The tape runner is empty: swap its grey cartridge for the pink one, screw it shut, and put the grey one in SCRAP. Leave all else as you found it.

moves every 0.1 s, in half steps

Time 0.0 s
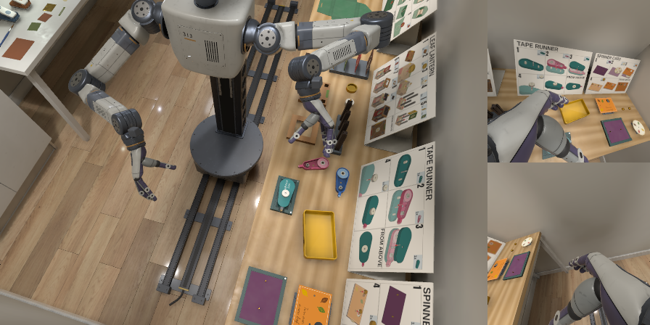C563 R435736352575560473450525417096t515488623i521606624m504606625r487607622l472604602e356726444 L550700367464564432407469521096t515512623i521394624m504394625r487393622l472396602e604674458

hold
R500496500 L500496500
R500486500e500486500 L500486500e500486500
R500470500e500470500 L500470500e500470500
R500454500e500456500 L500456500e500458500
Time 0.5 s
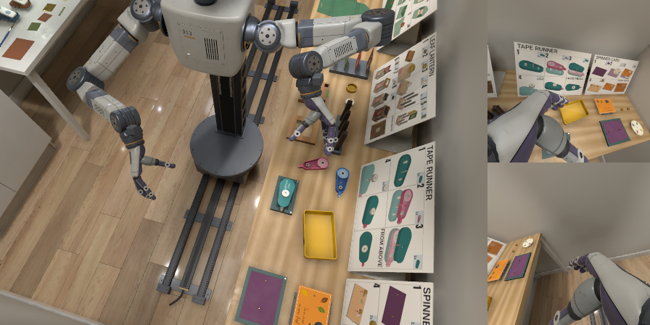C563 R435731352575560473450525417096t515488623i521606624m504606625r487607622l472604602e356723444 L550696366464564432407469521096t515512623i521394624m504394625r487393622l472396602e604672458

R500446500e499452498 L500446500e501458497
R500446500e499452498 L500448500e501458497
R500454500e500454500 L500454500e500456500
R500454500e500454500 L500454500e500454500
R500456500e500454500 L500454500e500454500
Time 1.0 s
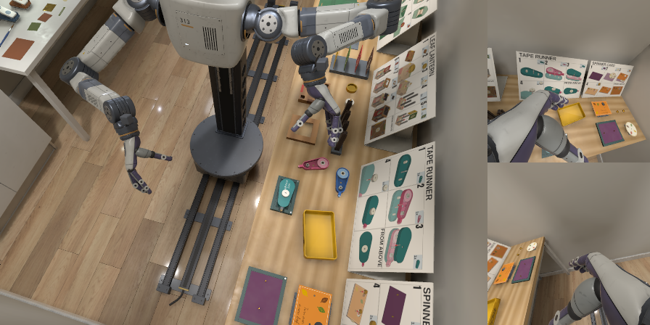C563 R435719352575560473450525417096t515488623i521606624m504606625r487607622l472604602e356711443 L550683367464564432407469521096t515512623i521394624m504394625r487393622l472396602e604661458

R500454500e500454500 L500454500e500454500
R500456500e500454500 L500454500e500454500
R500456500e500454500 L500456500e500454500
R500456500e500456500 L500456500e500454500
R500458500e500458500 L500458500e500454500
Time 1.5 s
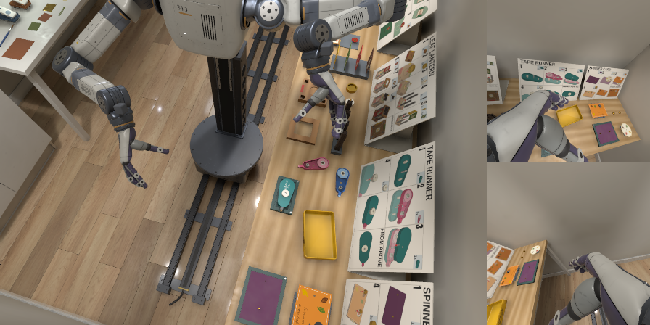C563 R435707352575560473450525417096t515488623i521606624m504606625r487607622l472604602e356699443 L550672367464564432407469521096t515512623i521394624m504394625r487393622l472396602e604649458

R500464500e501460502 L500464500e499452503
R500478500e500470504 L500478500e500462504
hold
hold
hold
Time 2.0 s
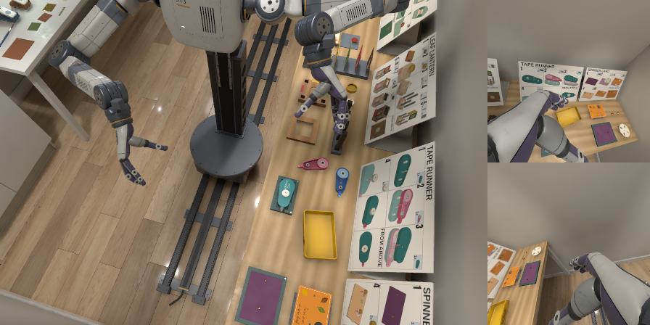C563 R435704352575560473450525417096t515488623i521606624m504606625r487607622l472604602e356693444 L550668367464564432407469521096t515512623i521394624m504394625r487393622l472396602e604642458

hold
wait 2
Rr500499500
Ri501500500m501500500r500482501l500495503
Ri502500500r501452490l503467506
Ri502500500m502500500r502439461l507440489
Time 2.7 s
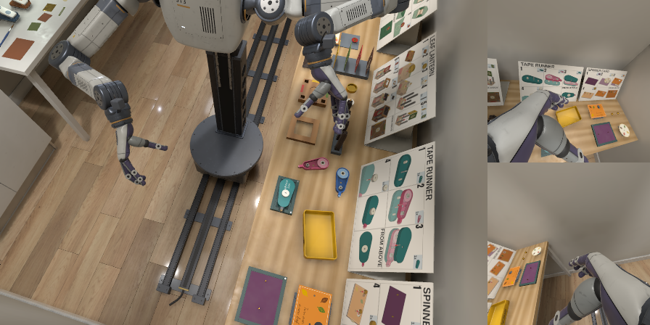C563 R435703352575560473450525417096t515488623i522605624m505606625r488582621l473593608e356693444 L550668367464564432407469521096t515512623i521394624m504394625r487393622l472396602e604642458

Rr502458450l507444459
Rl502473455
Rr501498482l501496474
hold
Rr500500498l501500498
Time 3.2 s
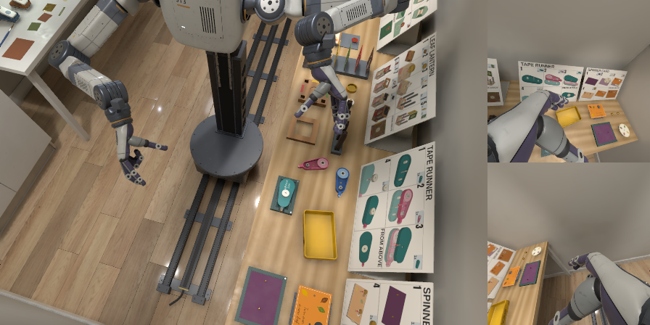C563 R435703352575560473450525417096t515488623i523606624m506606625r490540568l479539564e356693444 L550668367464564432407469521096t515512623i521394624m504394625r487393622l472396602e604642458

Rr500500498 Li499500500m500505500r500501500
Rl500500498 Li497500500m500529496r500518501l500505503
Rl500500498 Li496500500m501553477r501547490l503533506
Rl500500498 Li495500500m502551460r502562461l507560489
Lm502529456r502542450l507556459
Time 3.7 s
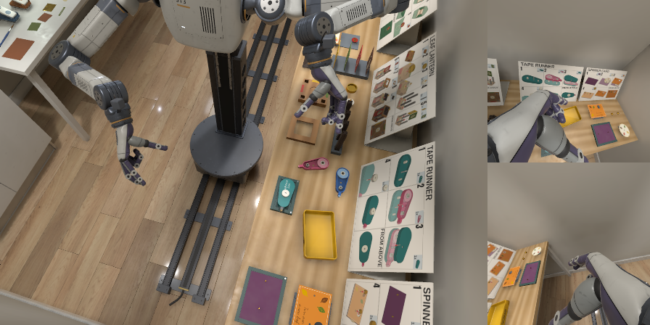C563 R435703352575560473450525417096t515488623i523606624m506606625r490540567l479539561e356693444 L550668367464564432407469521076t515512623i517395624m505447602r488444608l476434607e604642458

Lr501516459l502527455
Lm500501490l501504474
Lm500501497l500499491
Lr501500498l501500496
Ll500499497
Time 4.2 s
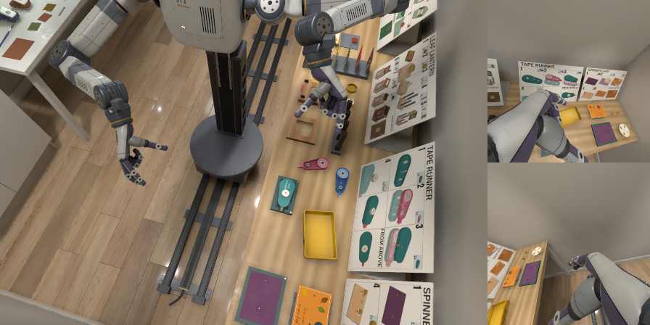C563 R435703352575560473450525417096t515488623i523606624m506606625r490540566l479539560e356693444 L550668367464564432407469521072t515512623i515395624m506457574r490460567l478462561e604642458

Ll501500498
Ll500500499
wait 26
R510492502489494485500t500508501i500489501m500492500 L469512499504508514500t500492502i500514502
R521482504480488470500t500512501i500485501m500488500 L437522498508516527500t500488502i500517502
R525478506474486461500t500514501i501487500m500488500 L420526497509520535500t500488501i500515501
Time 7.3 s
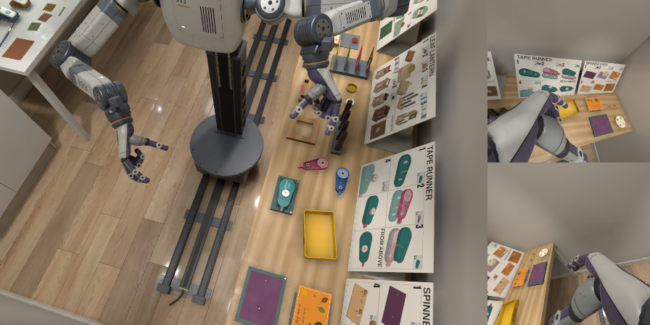C563 R437701353582550472456524414086t515495624i523595626m506599625r490540566l479539560e355696446 L544670367455562436411461525058t515505625i515407626m506457574r491460566l478461559e605645455

R522476505473486460500t500512500i501489500m500488500 L417524500510518537500t500490500i500504500
R520474511473486460500t500513500i500488500m500488500 L415522506512518541500i500499500
R519470513472486458500t500513500i500488500m500488500 L412516509514520542500t500491501i501512500m500500499r500500499l501500499
R516468517470486454500t500511500i500495500m500488500 L411510512515520544500t500497500i500502500m500499500r499500500l501500500
R512468517470488452500t500503500i500496500m500495500 L406506516517518547500t500492500i500507500r500500499
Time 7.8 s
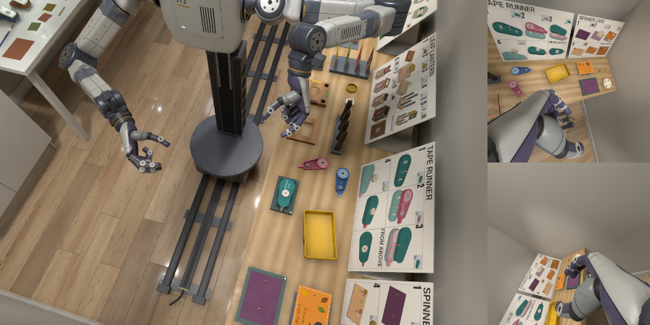C563 R443693356596511476474515404049t515515624i524578625m506580625r490540566l479539560e355705455 L521674369426547451435430531039t515492625i515418626m506457574r490460566l479461559e604653447

R508466518471488450500t500502500m500496500 L406500520519518551500t500501499i500495499m500500501r500500501l500500501
R504464523469488446500t500501500e467446491 L403492524519518553500
R494462525470490443500t501513498i499494499m500493498r500501498l500501498e475448483 L407482527523516555500i500496500
R490466531471488441500t500505499i500497499m500497499r500500499l500500499e500484485 L408476529526514558500
R487466534471488436500t500499500i500501500m500501500e521520488 L414466528529512559500r500500499
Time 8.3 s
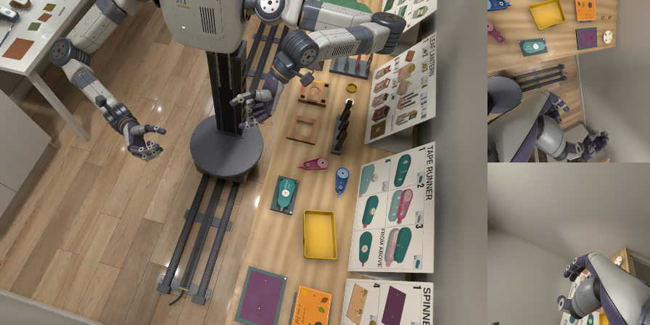C563 R443682362592462488487498401033t516524623i523572625m506572624r490540565l478539559e351699454 L496670375406514468479405521042t515493624i515414626m506456575r490460567l479461560e602662438

R484468538470488434500r500500501l500500501 L420460527530512561500
R476472539471486432500m500502501 L430452525533510564500
R471478542474484428500 L437444522539508566500
R468488541480478426500 L447438515543506566500
R465496540487472423500 L457436506545504565500
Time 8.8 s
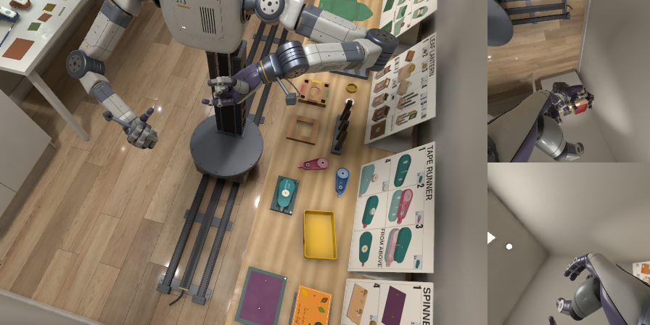C563 R435674373553416512494482402041t515519624i523575625m506575625r490540566l478539560e362711452 L478656381409470472534406491043t515493624i515414626m506456575r490460566l479461560e598671431

R465508535494464424500 L471436498548500566500
R468516532501458425500 L482438489551498565500
R473526528508450426500 L495442478554498566500
R478530523512446429500 L506448469557496564500
R482538519514442430500 L516458458562494564500
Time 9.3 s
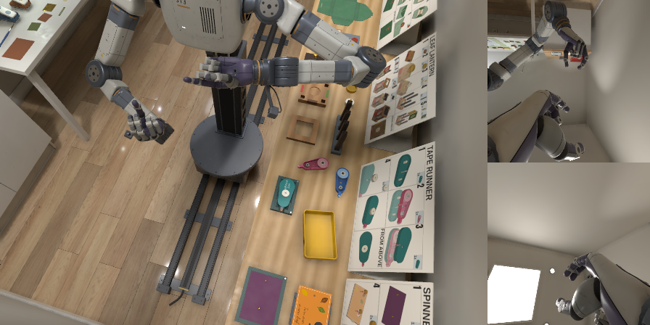C563 R425678381486402516520482404041t515519624i523575625m506575625r490540566l478539560e373721454 L476640376436442449577452458043t515493624i515414626m506456575r490460566l479461560e593684426

R487540515515442432500e518524520 L525468449562494564500
R491544513515442432500 L533484441564494563500
R491544515513442431500 L539498436567494560500
R494546516512446429500 L543514435568492557500
R495548518510448425500 L546528433569492556500
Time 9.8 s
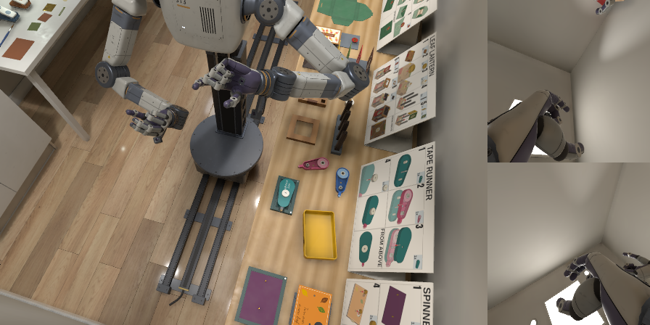C563 R420690383432429483551470419041t515519624i523575625m506575625r490540566l478539560e376728461 L486637360469456416586524455043t515493624i515414626m506456575r490460566l479461560e585699426

R498548516508454426500 L547546435569490555500
R499548518507456424500e509520533 L547560435570490554500
R501546517506462425500e509518533 L545578440571490549500
R502546519506466425500e508518536 L541588446570490547500
R505546522505470423500e511520539 L537600455569490546500
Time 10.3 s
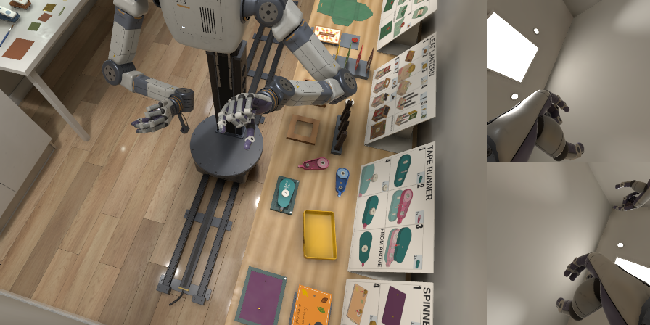C563 R419704386415484450548440436041t515519624i523575625m506575625r490540566l478539560e379733470 L498655344486505401564576494043t515493624i515414626m506456575r490460566l479461560e580710431

R506544524505472423500e507518541 L533606465569488541500
R508542523504478426500e509516540 L525614478569490537500
R508540523504482430500e507514541 L518616487566490534500
R511538524504484432500e509514540 L514618498565492532500
R511536524504486432500e507514541 L510618508566492529500
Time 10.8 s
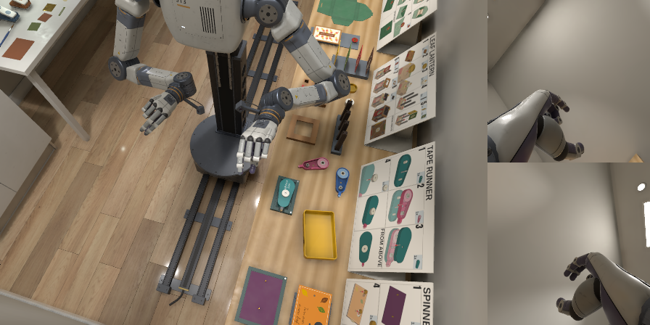C563 R422717392434537435515422440041t515519624i523575625m506575625r490540566l478539560e380737480 L504686339483555418535581547043t515493624i515414626m506456575r490460566l479461560e578716437

R511534524505490434500e509512540 L505614520564494526500
R511532524506494436500e509510540 L499612527563496522500
R511530524506496440500 L494602536557498520500
R513528523507498442500 L490596542554500517500
R513528525508498446500 L485586549553502516500
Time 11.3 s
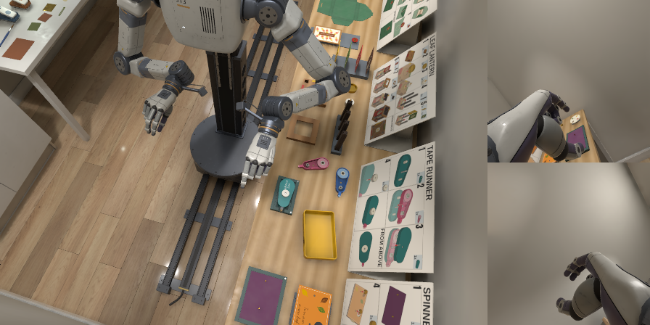C563 R426726397468568435476427436041t515519624i523575625m506575625r490540566l478539560e383740490 L503714348471584455519552584043t515493624i515414626m506456575r490460566l479461560e580717442

R513526525508500446500 L481578555551504516500
R513524525509502448500e507504534 L476568559549506515500
R513524525510502449500e506504532 L473562561544510515500
R513522525511504451500e509504533 L467550563542514516500
R513522523511504456500e510504533 L463540565539516518500
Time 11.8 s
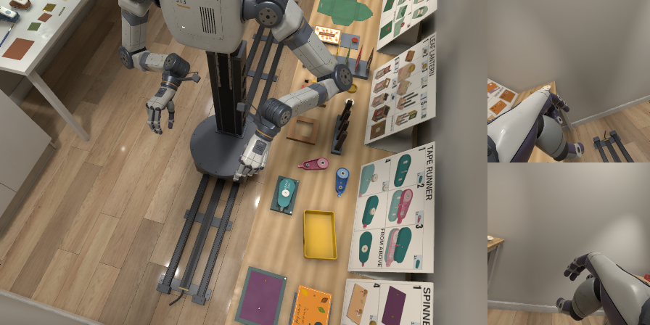C563 R431733404502581441446451431041t515519624i523575625m506575625r490540566l478539560e385741500 L496732365457590494521516597043t515493624i515414626m506456575r490460566l479461560e581717445

R509512516507504473500 L459524565532522518500
R503506507504500489500 L457512559524524520500
R500500500501500497500 L470502536514516516500
hold
L498500501
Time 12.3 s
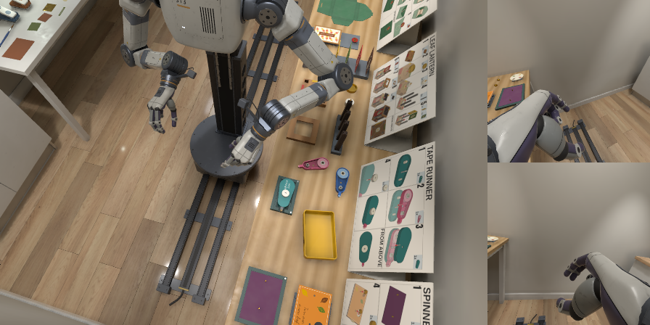C563 R432735406512582444440461430041t515519624i523575625m506575625r490540566l478539560e386741502 L487735377446583517533502594043t515493624i515414626m506456575r490460566l479461560e582717446

hold
hold
B501500501
B502500506
B505500513
B508500520
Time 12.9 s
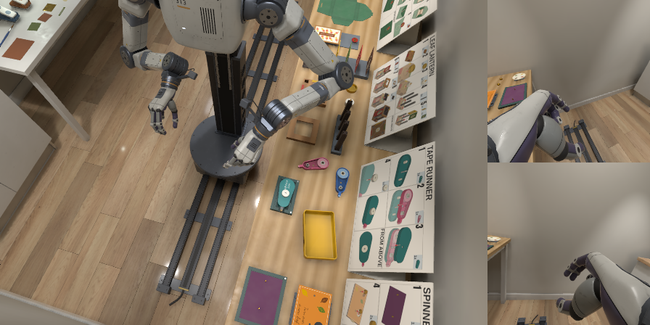C563 R434735404513582444441461429041t515519624i523575625m506575625r490540566l478539560e386741500 L490735377446583515531503595043t515493624i515414626m506456575r490460566l479461560e583717446

B511500527
B514499533
B517499540
B521499546
B523497551
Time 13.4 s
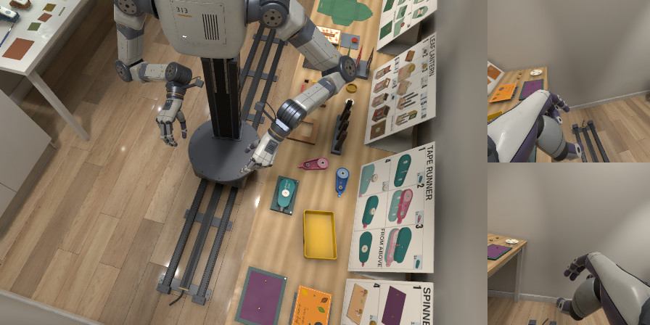C563 R445735392521582446451461422041t515519624i523575625m506575625r490540566l478539560e385741482 L504735372444583508517503598043t515493624i515414626m506456575r490460566l479461560e587717453

B526496557
B530495563
B533492567
B536490572
B538488575
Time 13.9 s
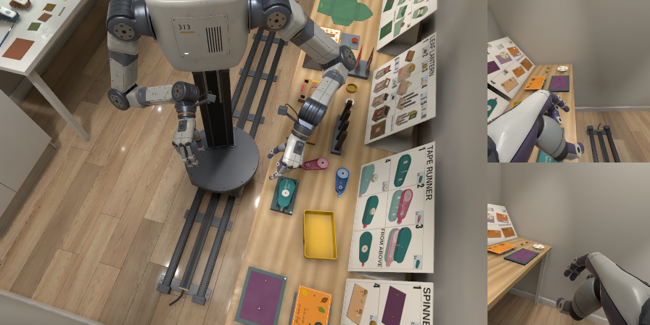C563 R465735372533582453471461413041t515519624i523575625m506575625r490540566l478539560e385741447 L527735367444583494494503600043t515493624i515414626m506456575r490460566l479461560e588717465

B540484579
B541481582
B543478586
B543474588
B542470589
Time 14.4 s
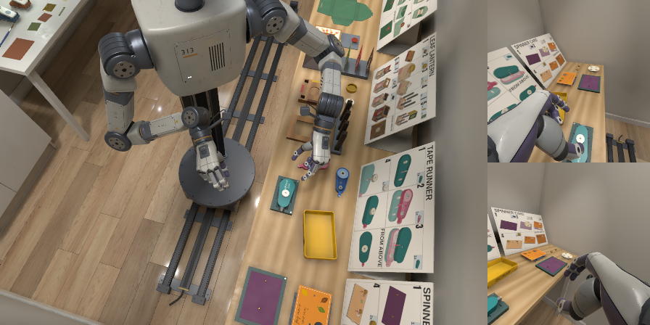C563 R489735353545582465499461408041t515519624i523575625m506575625r490540566l478539560e390741402 L549735367448583478464503593043t515493624i515414626m506456575r490460566l479461560e579717479

B540468589
B539465590
B537462590
B533461588
B530459588
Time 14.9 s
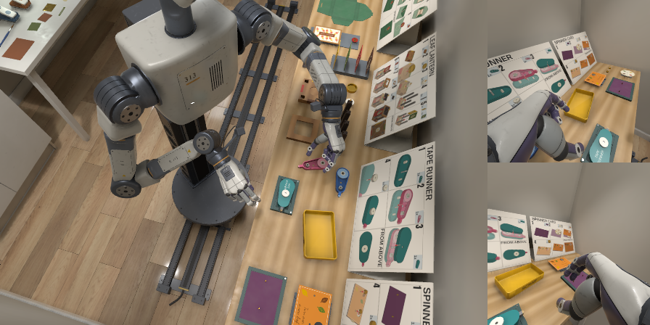C563 R511735342554582481528461412041t515519624i523575625m506575625r490540566l478539560e403741357 L564735374458583463437503577043t515493624i515414626m506456575r490460566l479461560e558717489

B527459587
B524459583
B520460582
B516461578
B512464573
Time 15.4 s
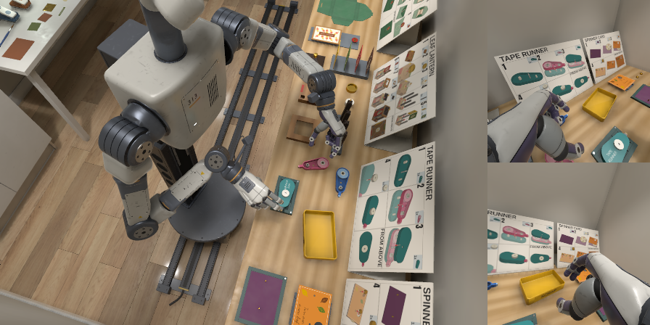C563 R525735339557582496550461423041t515519624i523575625m506575625r490540566l478539560e420741322 L568735384469583453418502558043t515493624i515414626m506456575r490460566l479461560e528717494

B509466569
B507469565
B506472560
B504475555
B501478548
